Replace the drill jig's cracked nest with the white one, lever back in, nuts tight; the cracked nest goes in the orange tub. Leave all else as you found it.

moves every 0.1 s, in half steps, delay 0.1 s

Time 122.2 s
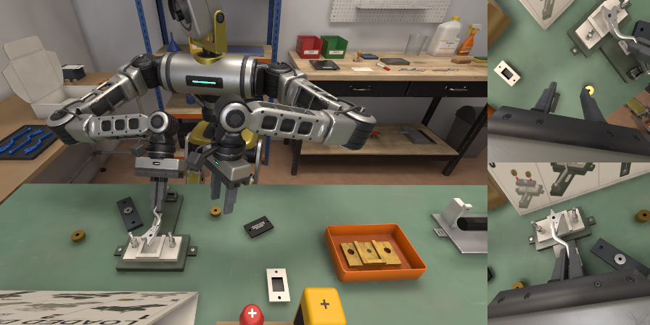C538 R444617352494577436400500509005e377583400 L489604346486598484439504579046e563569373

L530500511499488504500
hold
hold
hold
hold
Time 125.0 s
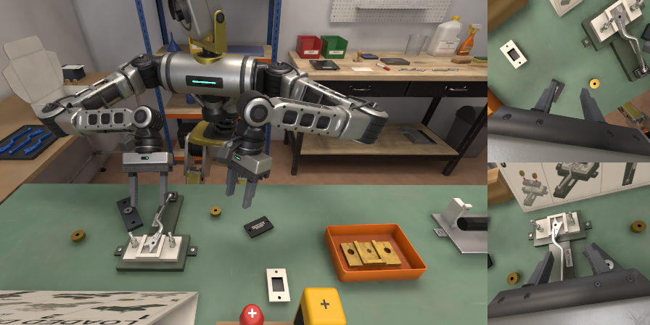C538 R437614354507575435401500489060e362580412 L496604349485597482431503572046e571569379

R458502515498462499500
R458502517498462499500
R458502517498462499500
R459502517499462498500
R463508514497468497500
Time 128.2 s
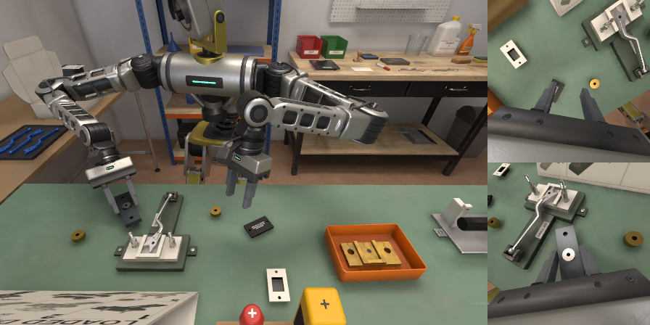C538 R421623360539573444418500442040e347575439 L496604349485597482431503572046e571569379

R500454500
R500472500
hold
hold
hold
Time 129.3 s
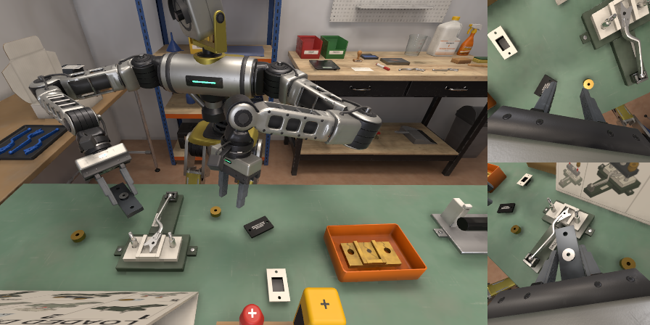C538 R426611355548574452429500429040e348572433 L491608353491599487422501563046e566570375

R536480463498464499500e527492443 L461530532515474492500
R535486465500466500500e531496443 L464532531514474494500
R535490465498466499500 L466534530512476493500
R537496465498464499500 L475534522509482496500
R535498465498464499500 L486532511505490497500
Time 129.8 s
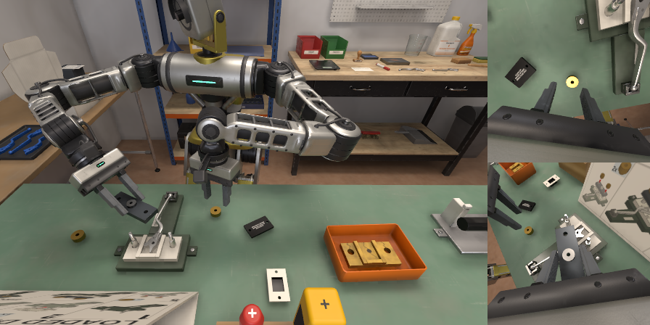C538 R436607345561573470456500410040e356572418 L481617361499600498410500543046e553574369

R535498465498464499500 L494520505
R535498465500464500500 L498508501
R534498464499466502500
R533500466498468501500
R526508476498474499500
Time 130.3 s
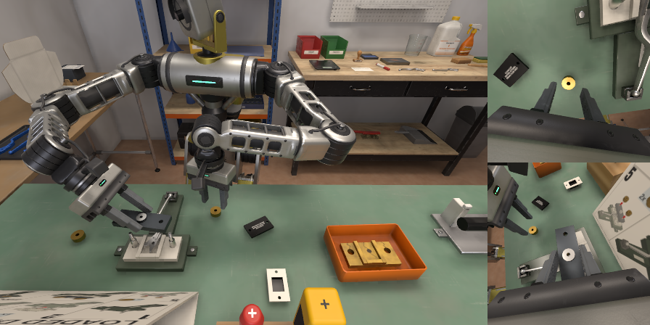C538 R446607335567574492488500401040e370574403 L480621362500600500409500541046e551577369

R517514486499482498500
R506510493500492500500
R501502498500498500500
hold
hold
hold
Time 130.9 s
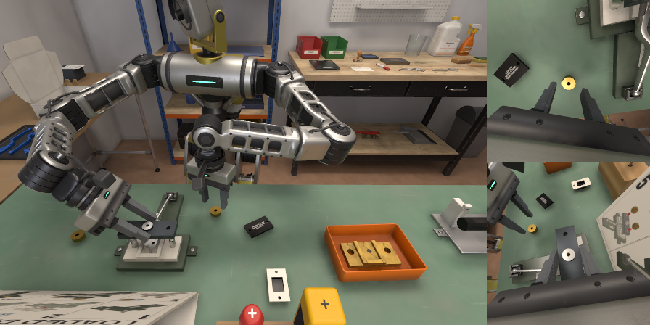C538 R449610333568573499499500400040e378575397 L480621362500600500409500541046e551576369

R500506500
R498516499500498500500
R498522499
R501520498
R499512498
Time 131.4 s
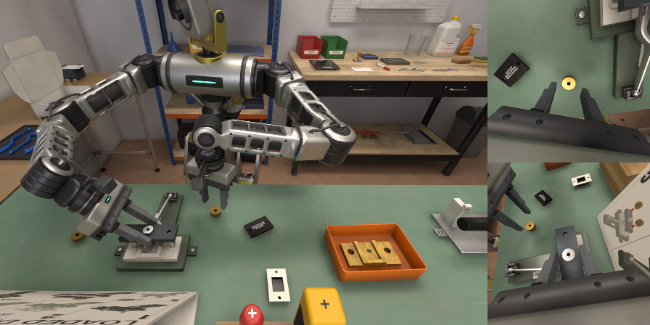C538 R448613332568573500500500400040e379577397 L480621362500600500409500541046e551576369

R499504498
R498500501
R499500504
R500500500
R501500496
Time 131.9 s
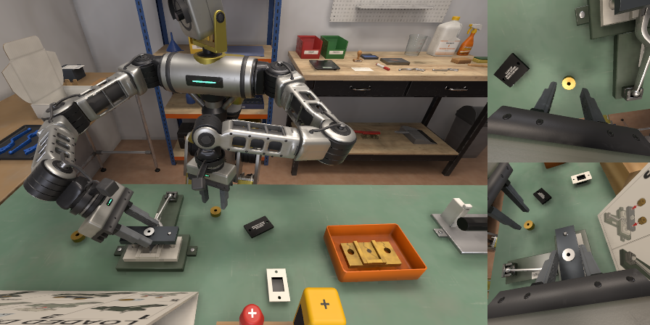C538 R448615333568573500500500400040e379578397 L480621362500600500409500541046e551577369

R500496500
R501496502
R502496501
R501496496
R499498498
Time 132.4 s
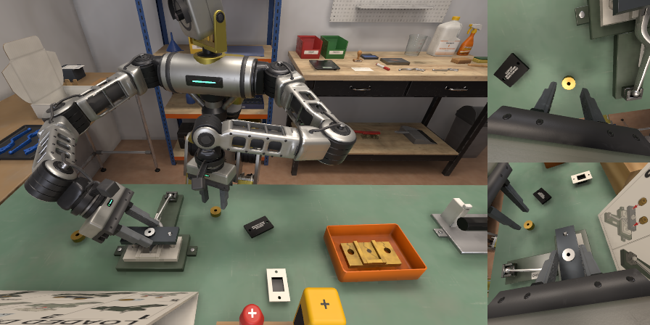C538 R449615332568573500500500400040e379578397 L480621362500600500409500541046e551577369

R498500499
hold
R500500500
hold
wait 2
R500506500 L499520502
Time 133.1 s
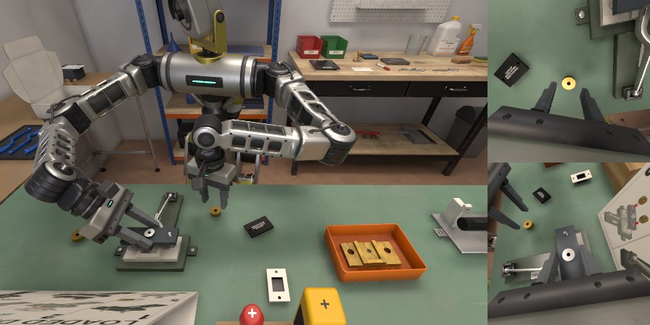C538 R449616332568573500500500400040e379578397 L480621362500600500409500541046e551576369

R500512500 L501540502
R500510500 L502548501
R500504500500500500514 L500538500
R500502500 L500522500
hold
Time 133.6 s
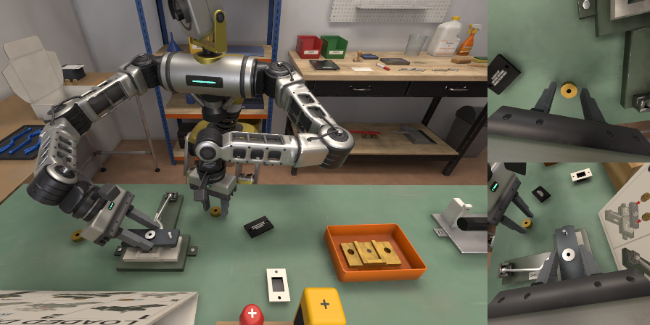C538 R449617332568573500500500400040e379579397 L480630362500600500409500541046e551580370

L500500500
hold
hold
L500500500500500500460
L500500500500500500460
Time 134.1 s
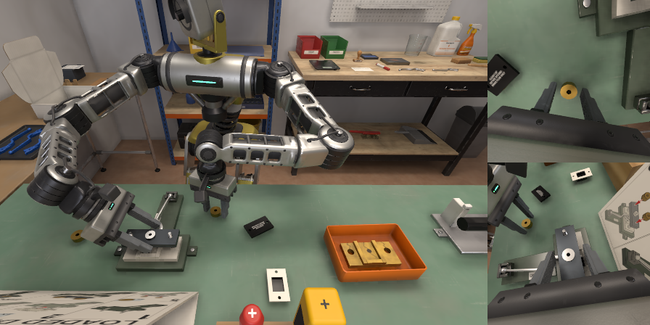C538 R449618332568573500500500400054e380579397 L480630362500600500409500541044e551581370

L500500500500500500460
L500500500500500500490
L500500500500500500490
L500500500500500500490
R500496500
R500478500
R496458501499500502492
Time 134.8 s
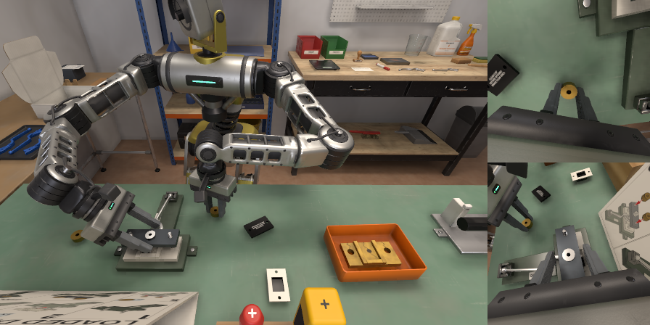C538 R449617332568573500500500400054e380579397 L480630362500600500409500541028e552581370

R478452504502502509500
R456458508503506518500 L500498500
R435482510503508526500 L500486500
R423506513503508532500 L500472500
R419518514504508535500 L500462500
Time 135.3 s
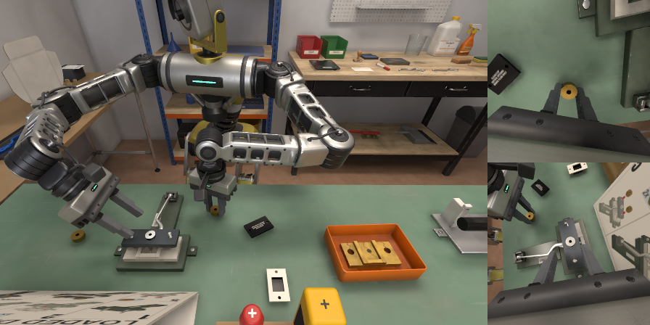C538 R436609335554584498495501400046e374570399 L480627362500600500409500541028e551580370

R417518513504510535500 L500458500
R416518515504510535500 L500462500
R416518515504508535500 L500470500
R416516515504508535500e481476515 L500484500
R416516515503510534500e481478515
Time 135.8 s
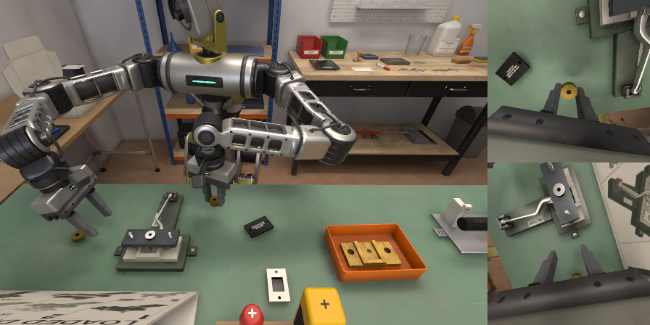C538 R414614338525597498486502401046e368564404 L480619362500600500409500541028e551576369

R416516515503510534500e486482513 L500498500
R421518514505508533500
R442524512503506524500
R465530506502504515500
R484524504
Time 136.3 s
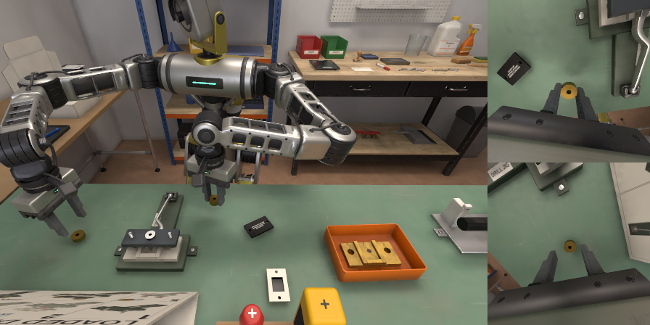C538 R396619342501600500479500402046e365562407 L480618362500600500409500541028e551576369

hold
hold
hold
hold
L489490486
L477478470
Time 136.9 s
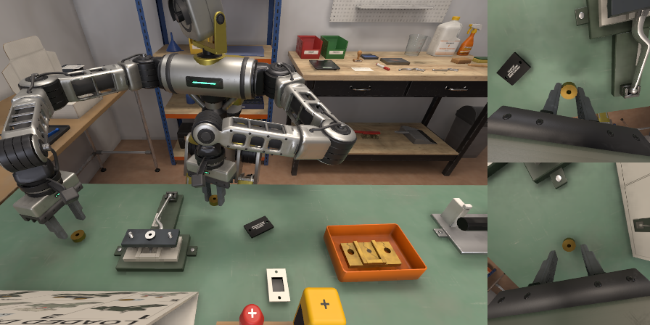C538 R396621342500600500479500402046e365563407 L480619362500600500409500541028e551576369

L464464454e459464484
L455458441e453446482
L447458432
L444468427
L443482425
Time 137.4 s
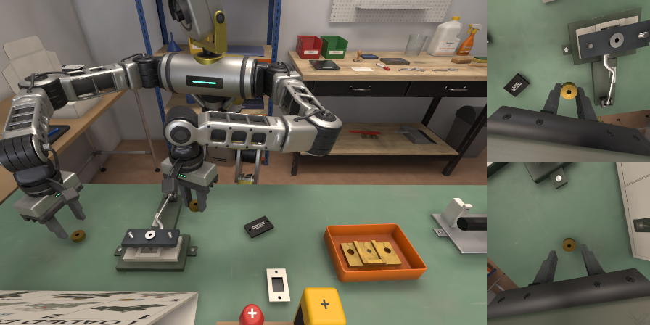C538 R396621342500600500479500402046e365562407 L467609345500600501409500541028e536566364

L446496428
L458508444
L473514465
L488510484
L497504495
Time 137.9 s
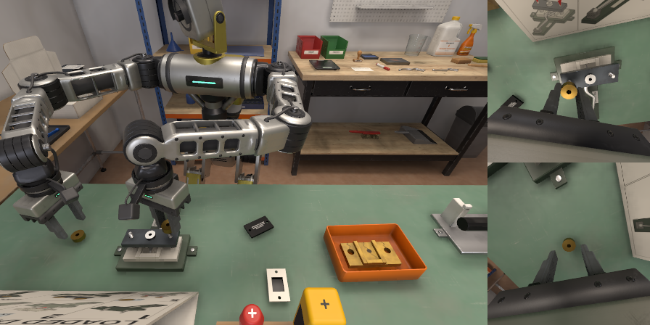C538 R396621342500600500479500402046e365562407 L458610333500600500409500541028e522565364

hold
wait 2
L500508500
L500514500
L501518498
L501514498500508500500
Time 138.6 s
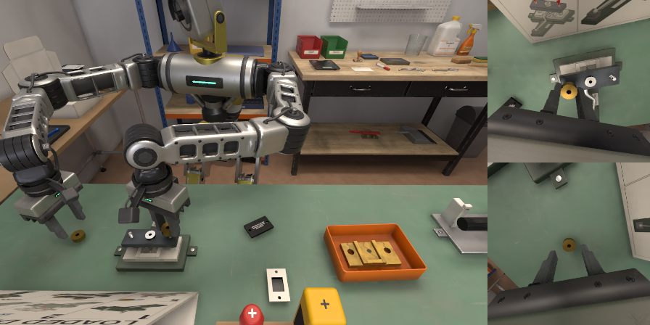C538 R396621342500600500479500402046e365562407 L458611333500600500409500541028e523566364

L500510500500546500500
L500504500500586500500
L500502500500608500500
L500502500500612500500
L500502500500612500500
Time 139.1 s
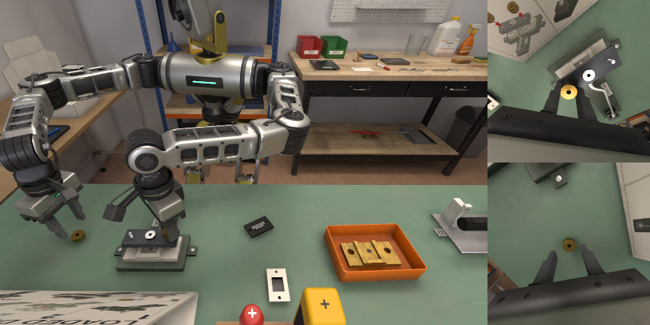C538 R396621342500600500479500402046e365562407 L458613333500600500450500587028e523566364

L500502500500612500500
L500502500500612500500
L500502500500612500500
L500502500500612500500
L500502500500612500500
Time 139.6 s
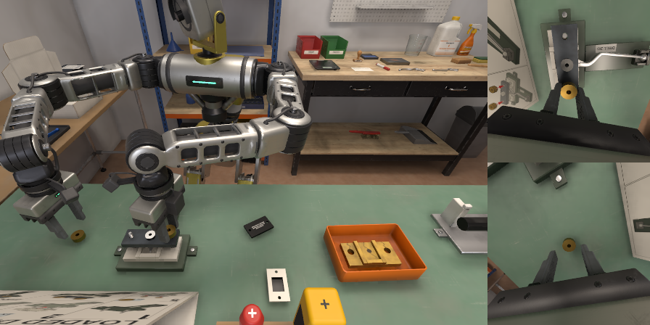C538 R396621342500600500479500402046e365562407 L458613332500600500548500588028e523565364

L500502500500612500500
L500502500500612500500
L500502500500614500500
L500502500500614500500
L500502500500612500500
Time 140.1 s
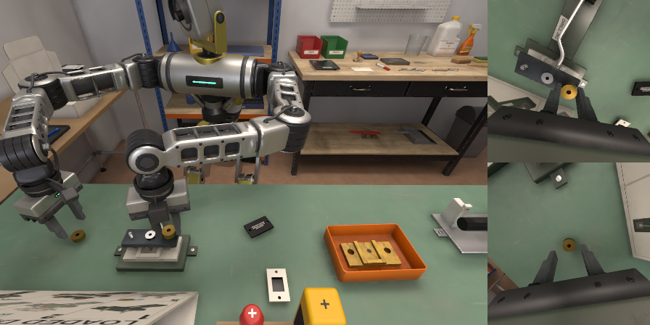C538 R396621342500600500479500402046e365562407 L458613332500600500600500504028e523564364

L500502500500612500500
L500502500500612500500
L500502500500604500500
L500502500500566500500
L500502500500526500500
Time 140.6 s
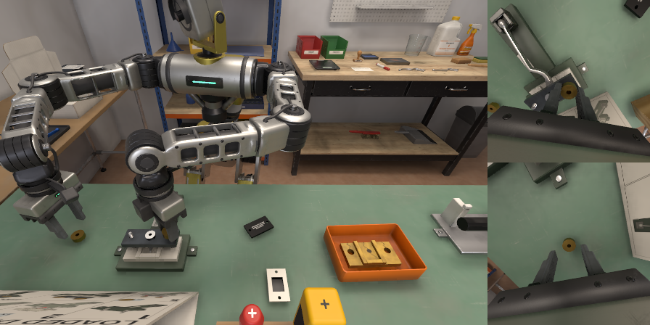C538 R396621342500600500479500402046e365562407 L458613332500600500565500424028e523564364

hold
hold
L500502500500498500510
hold
L500502500500492500500
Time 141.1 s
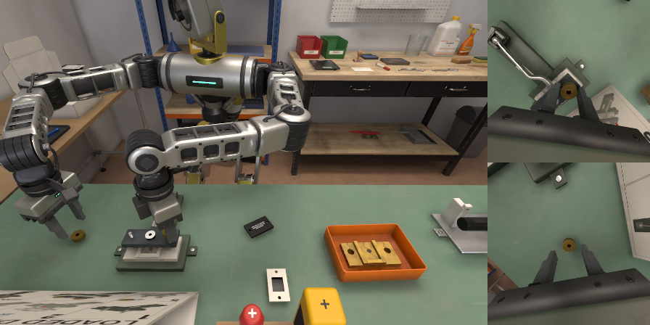C538 R396621342500600500479500402046e365562407 L458614333500600500556500417038e523564364

L500500500500454500500
L500500500500412500500
L500498500500390500500
L500500500500386500500
L500500500500386500500
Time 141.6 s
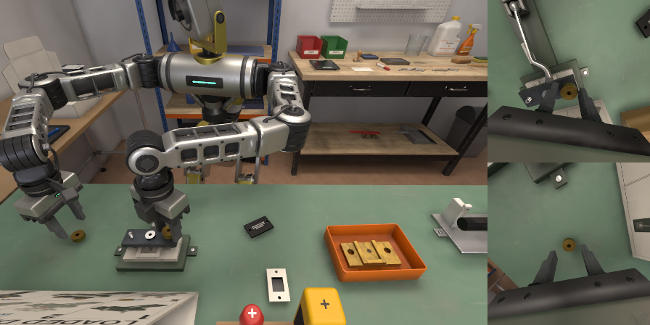C538 R396621342500600500479500402046e365562407 L458614333500600500594500467038e523564364

L500500500500386500500
L500500500500386500500
L500500500500386500500
L500500500500386500500
L500500500500386500500
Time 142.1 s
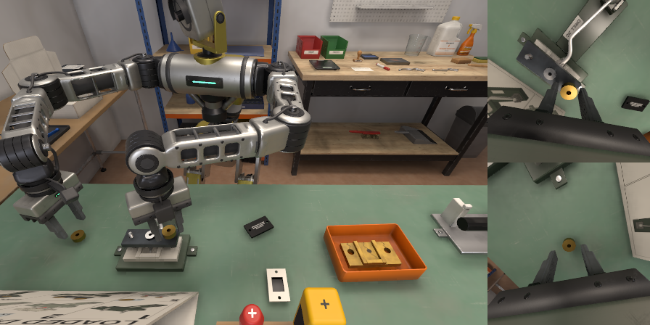C538 R396621342500600500479500402046e365562407 L458614332500600500576500565038e523565364

L500500500500386500500
L500498500500386500500
L500498500500386500500
L500500500500386500500
L500500500500386500500e498508499
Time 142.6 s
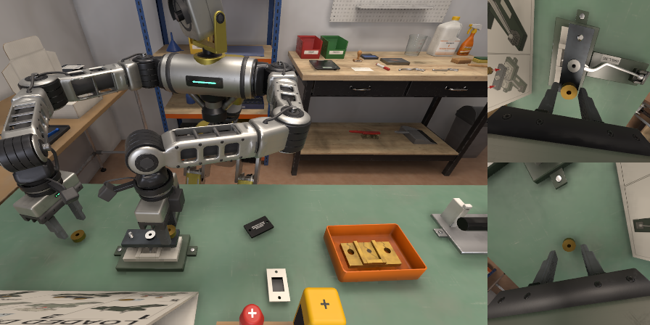C538 R396621342500600500479500402046e365562407 L458613332500600500492500600038e523565364

L500500500500388500500
L500500500500388500500
L500498500500386500500
L500500500500386500500
L500500500500386500500
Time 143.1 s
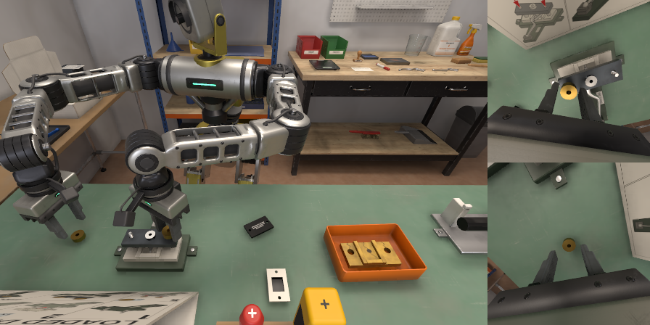C538 R396620342500600500479500402046e365563407 L458613333500600500410500544038e523566364

L500500500500386500500
L500500500500386500500
L500500500500386500500e499512502
L500500500501386498500
L500500500500386500500
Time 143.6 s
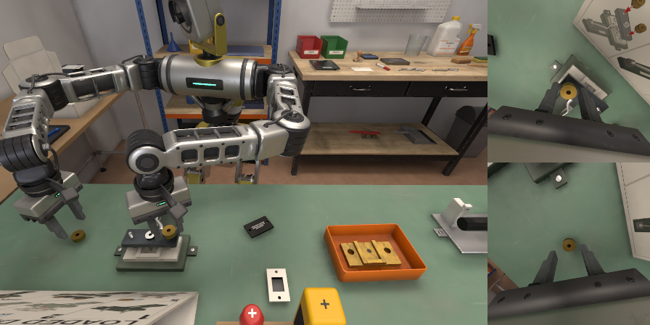C538 R396620342500600500479500402046e365563407 L458613332499600500417500445038e523568364

L500502500500386500500
L500500500500386500500
L500500500500394500500
L500500500500432500500
hold
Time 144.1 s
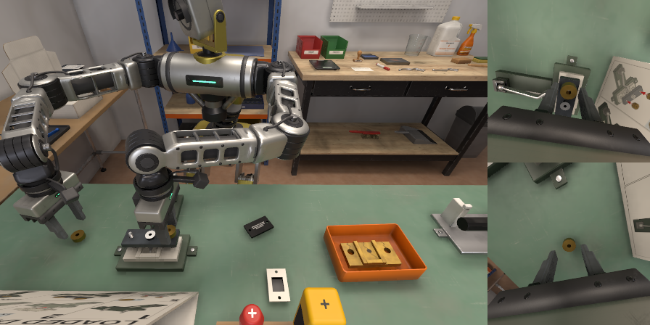C538 R396621342500600500479500402046e365562407 L458613332500600500511500401038e522570364

hold
L500500500500500500462
hold
hold
hold
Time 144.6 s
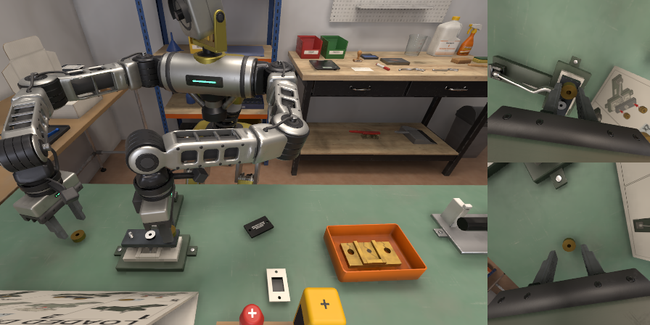C538 R396621342500600500479500402046e365562407 L458613333500600500516500401028e522570364

L500500500500508500500
L500500500500546500500
L500500500500588500500
L500500500500610500500
L500500500500614500500
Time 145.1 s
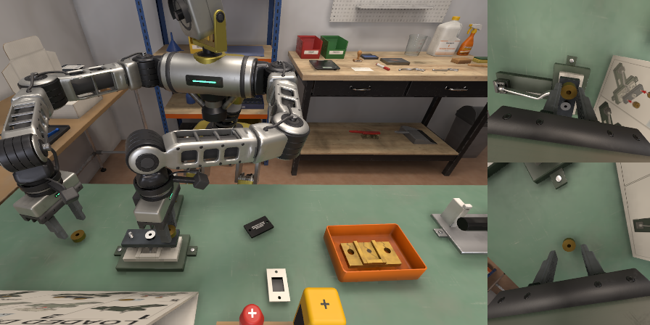C538 R396621342500600500479500402046e365562407 L458613333500600500473500404028e522569364

L500500500500614500500
L500500500500614500500
L500500500500614500500
L500500500500614500500
L500500500500614500500
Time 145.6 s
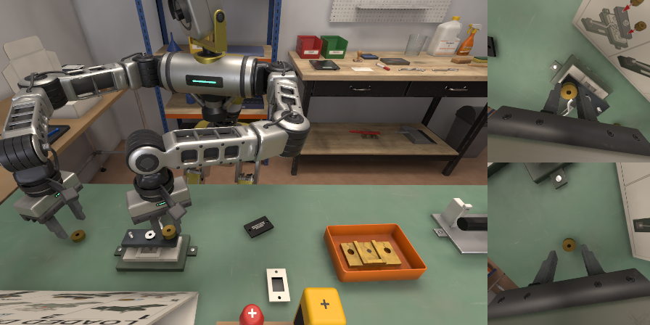C538 R396621342500600500479500402046e365562407 L458613333500600500403500475028e523567364

L500500500500614500500
L500500500500614500500
L500500500500614500500
L500500500500614500500
L500500500500614500500
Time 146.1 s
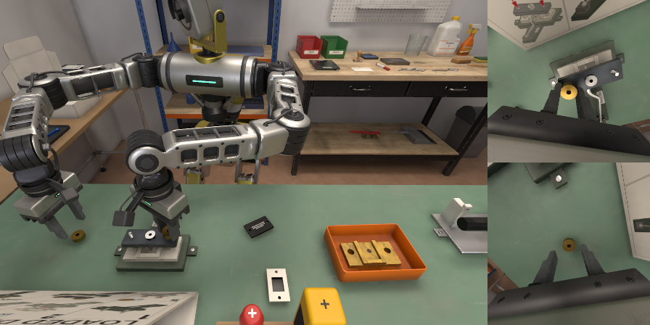C538 R396621342500600500479500402046e365562407 L458614333500600500429500571028e523566364

L500500500500614500500
L500500500500614500500
L500500500500614500500
L500500500500614500500
L500500500500614500500
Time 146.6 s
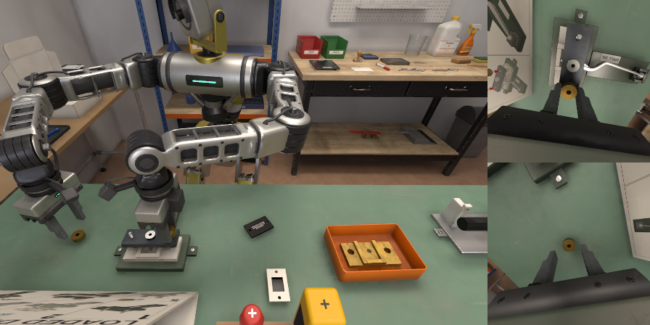C538 R396621342500600500479500402046e365562407 L458614333500600500515500599028e523565364

L500500500500614500500
L500500500500614500500
L500500500500614500500
L500500500500614500500
L500500500500614500500
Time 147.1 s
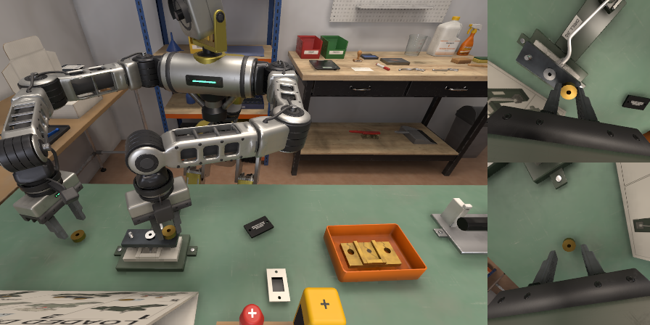C538 R396621342500600500479500402046e365562407 L458614332500600500596500527028e523564364

L500500500500614500500
L500500500500614500500
L500500500500614500500
L500500500500606500510
L500500500500568500500
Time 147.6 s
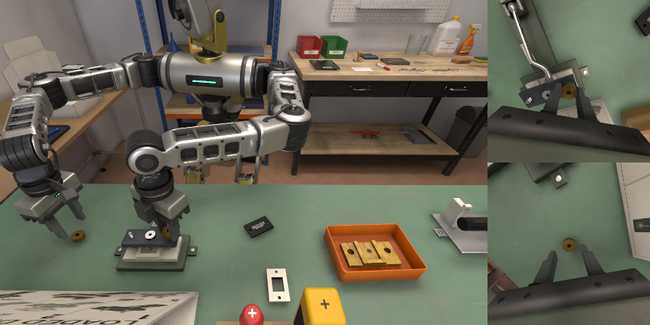C538 R396621342500600500479500402046e365562407 L458614333500600500578500438028e523564364

L500500500500526500500
hold
hold
hold
L500500500500454500500
L500500500500408500500
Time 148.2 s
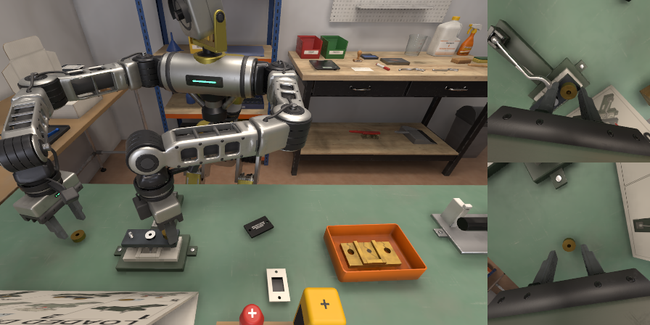C538 R396621342500600500479500402046e365562407 L458614332500600500559500419038e523564364

L500500500500388500500
L500500500500386500500
L500500500500386500500
L500500500500386500500
L500500500500386500500
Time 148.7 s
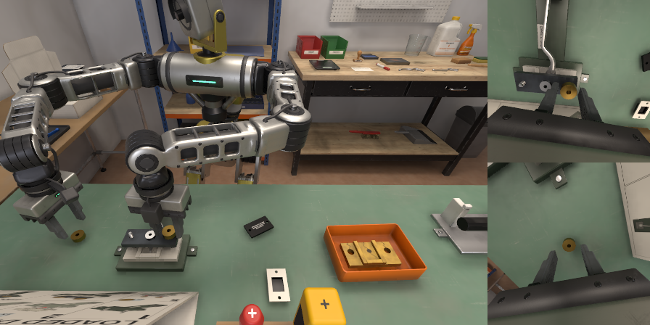C538 R396621342500600500479500402046e365562407 L458614332500600500600500508038e523564364

L500500500500386500500
L500500500500386500500
L500500500500386500500e498508499
L500500500499386502500
L500500500499386502500
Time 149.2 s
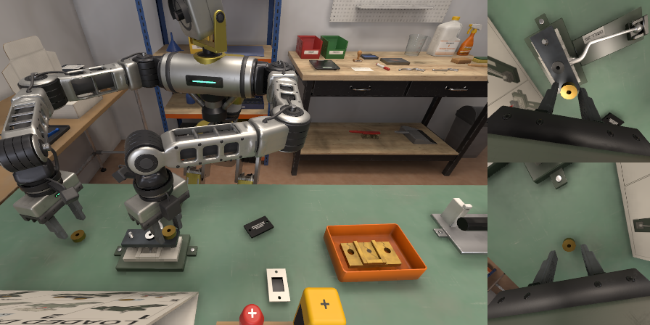C538 R396621342500600500479500402046e365562407 L458614332500600500552500585038e523565364

L500498500500386500500
L500500500500386500500
L500500500500386500500
L500500500500386500500
L500500500500386500500
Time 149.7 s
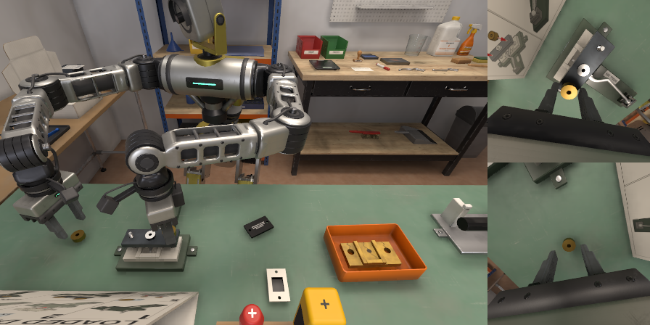C538 R396621342500600500479500402046e365563407 L458613332500600500444500583038e523566364

L500500500500386500500
L500502500500388500500
L500502500500388500500e498514501
L500500500500386500500
L500500500500386500500
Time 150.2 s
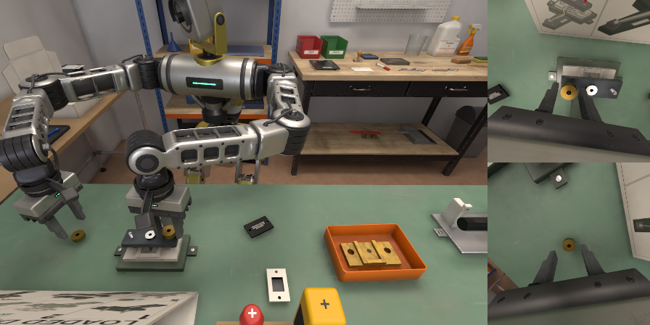C538 R396620342500600500479500402046e365562407 L458613332500600500400500494038e523568364

L500500500500386500500
L500500500500386500500
L500500500500386500500
L500500500500386500500
L500500500500386500500
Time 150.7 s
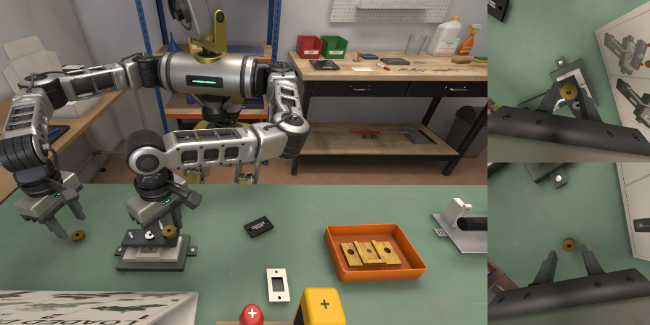C538 R396621342500600500479500402046e365562407 L458614332500600500446500416038e522569364

L500500500500394500500
L500500500500432500500
hold
hold
L500500500500500500462
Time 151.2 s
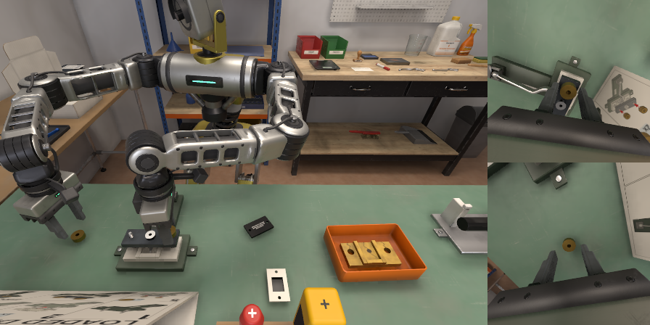C538 R396621342500600500479500402046e365562407 L458614332500600500515500401038e522570364

hold
hold
hold
L500500500500508500500
L500500500500546500500
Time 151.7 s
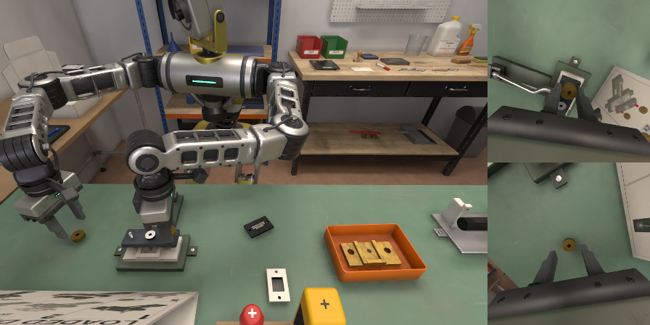C538 R396621342500600500479500402046e365562407 L458614333500600500515500401028e522570364

L500500500500588500500
L500500500500610500500
L500500500500614500500
L500500500500614500500
L500500500500614500500
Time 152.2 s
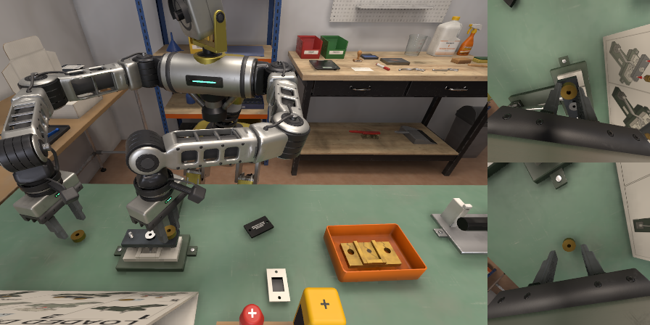C538 R396621342500600500479500402046e365562407 L458614333500600500445500417028e523569364

L500500500500614500500
L500500500500614500500
L500500500500614500500
L500500500500614500500
L500500500500614500500
